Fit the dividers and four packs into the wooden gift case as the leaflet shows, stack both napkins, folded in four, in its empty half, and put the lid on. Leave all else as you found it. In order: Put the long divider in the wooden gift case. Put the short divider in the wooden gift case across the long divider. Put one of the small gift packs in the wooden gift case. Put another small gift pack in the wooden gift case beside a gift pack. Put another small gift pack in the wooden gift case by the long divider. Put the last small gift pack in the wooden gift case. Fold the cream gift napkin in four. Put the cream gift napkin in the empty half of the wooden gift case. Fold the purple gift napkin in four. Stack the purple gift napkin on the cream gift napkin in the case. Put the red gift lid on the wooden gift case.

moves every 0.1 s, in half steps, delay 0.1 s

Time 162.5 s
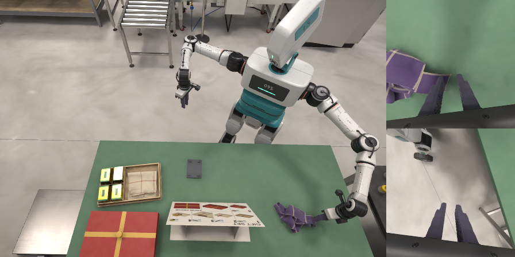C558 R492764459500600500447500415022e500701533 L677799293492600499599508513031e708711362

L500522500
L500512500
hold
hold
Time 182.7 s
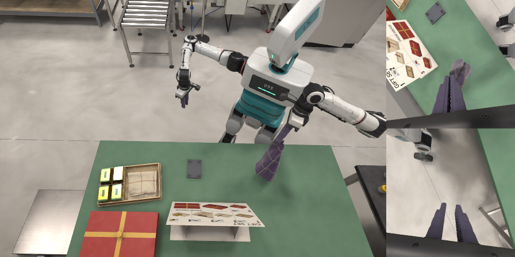C558 R492764459500600500447500415022e500701533 L599704363482597481545525586002e682666359

L407492558510486512500e426476508
L407492560510486512500
L407492560510486512500
L407492558510486512500
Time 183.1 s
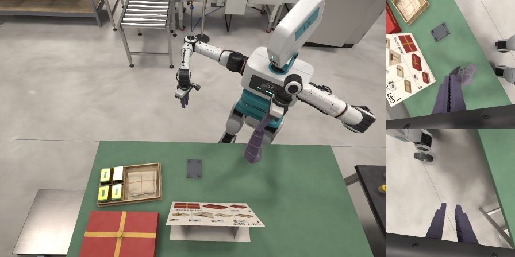C558 R492764459500600500447500415022e500701533 L578702377477596486533521592002e664660361

L407492558510486512500
L407490558510488512500
L407490558510488512500
L407490558510486510500e431486541
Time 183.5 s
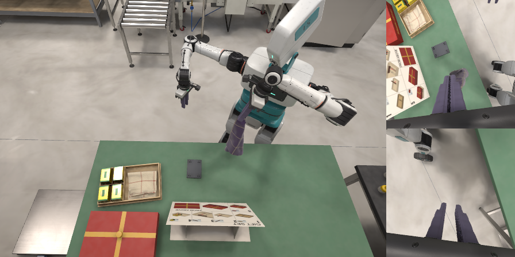C558 R492764459500600500447500415022e500701533 L558700390470595490522516596002e646657367

L407490558510486510500
L407490558510486512500
L411492556510486512500
L417492552508488512500
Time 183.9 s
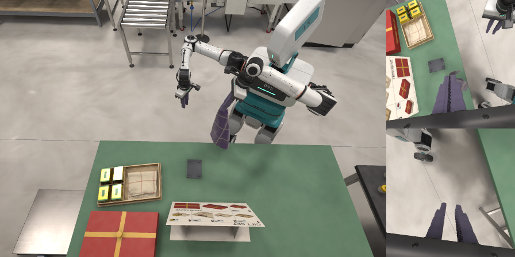C558 R492764459500600500447500415022e500701533 L537698403465593494510510599002e630655377

L435492539506492510500
L457494525504494506500
L478496510
L494498502
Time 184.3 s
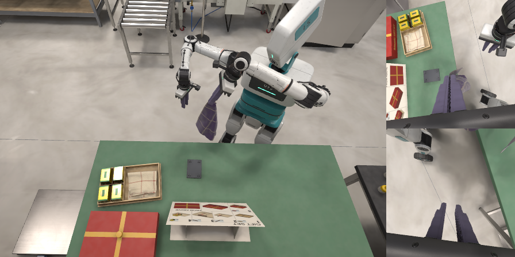C558 R492764459500600500447500415022e500701533 L525697411461592496503506600002e619656387

L500498498500500502500
hold
hold
hold
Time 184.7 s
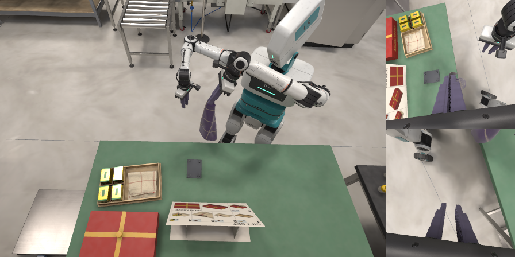C558 R492764459500600500447500415022e500701533 L524697411460591496503506600002e619656387

hold
hold
B500500503
B500500512
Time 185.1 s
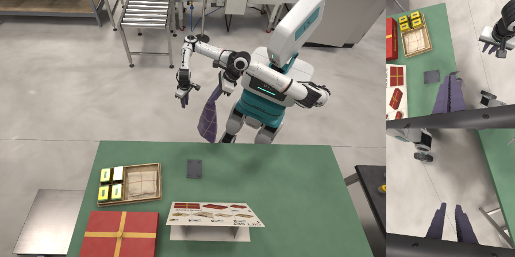C558 R492764459500600500447500415022e500701533 L524697411460591496503506600002e619656387

B500500525
B500500538
R500500496 L502500498 B500500550
B500500560
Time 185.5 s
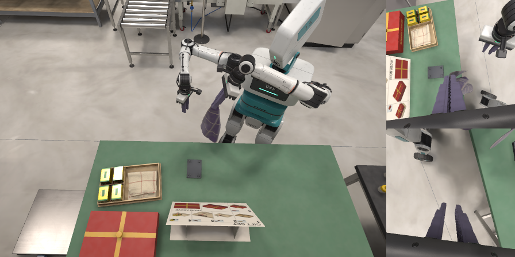C558 R493764447500600500455500411022e496701525 L530697402460591492494506600002e625656387

L502500498 B500500567
R502500500 B500500571
B500500572
B500500570
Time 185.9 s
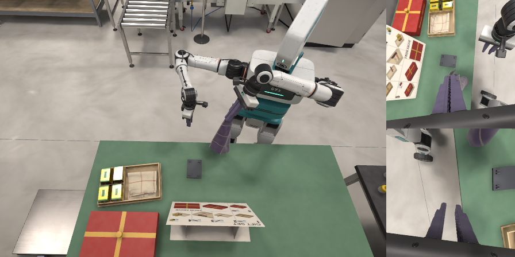C558 R501764420500600500474500403022e488701497 L547697384463591484473506596002e642656389

B500500566
B500500559
B500500549
B500500538
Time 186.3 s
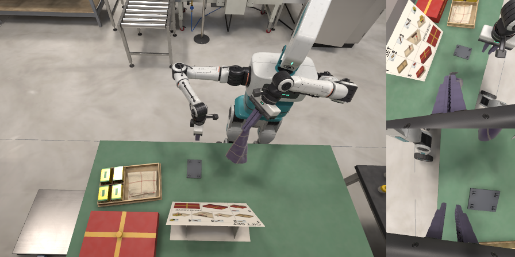C558 R514764397500600500494500400022e485701469 L565697371466591477455506589002e658656394

R498500502 L498500502 B500500525
B500500511
R498500502 L496500502
hold
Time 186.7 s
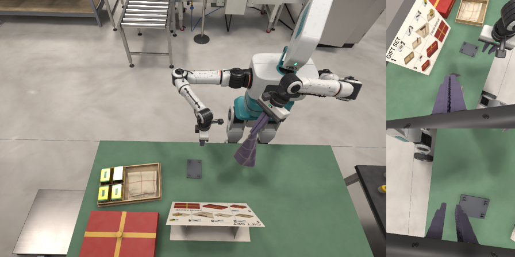C558 R518764390500600500500500400022e486701458 L571697367468591475450506586002e664656397

hold
L502500498
hold
hold
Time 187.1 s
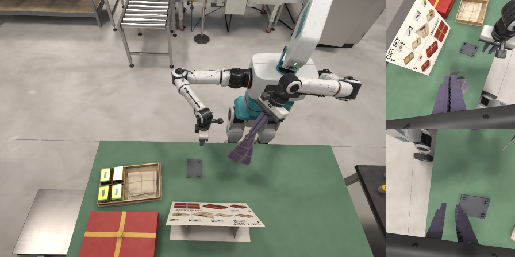C558 R518764391500600500500500400022e486701458 L571697367468591475450506586002e664656397

hold
hold
hold
hold
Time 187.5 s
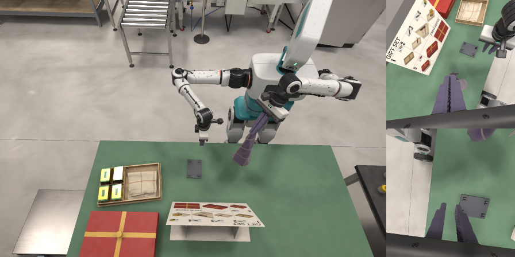C558 R518764391500600500500500400022e486701458 L571697367468591475450506586002e664656397

hold
hold
hold
hold
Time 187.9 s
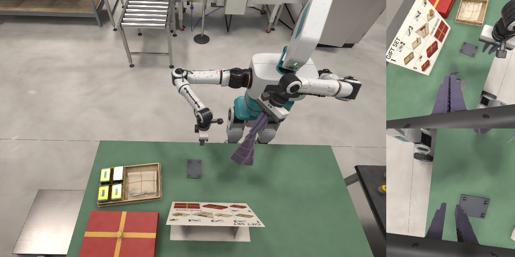C558 R518764391500600500500500400022e486701458 L571697367468591475450506586002e664656397

hold
hold
hold
hold
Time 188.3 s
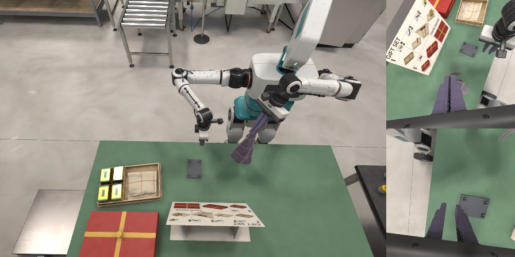C558 R518764391500600500500500400022e486701458 L571697367468591475450506586002e664656397

hold
hold
hold
hold
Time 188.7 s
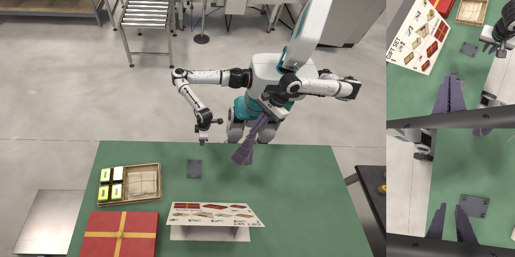C558 R518764391500600500500500400022e486701458 L571697367468591475450506586002e664656397

hold
hold
hold
hold
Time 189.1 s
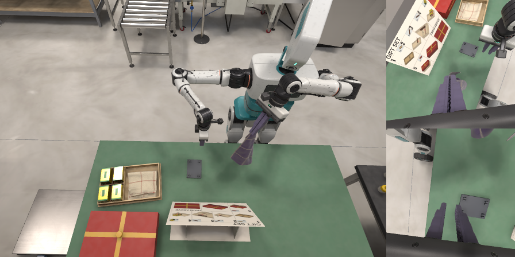C558 R518764391500600500500500400022e486701458 L571697367468591475450506586002e664656397

hold
hold
hold
hold
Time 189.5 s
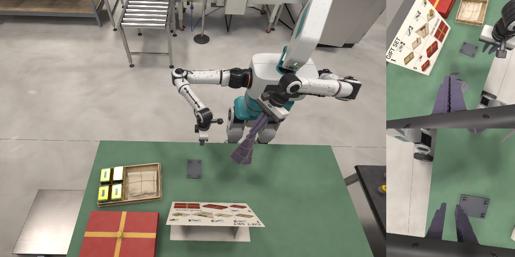C558 R518764391500600500500500400022e486701458 L571697367468591475450506586002e664656397

hold
hold
hold
hold
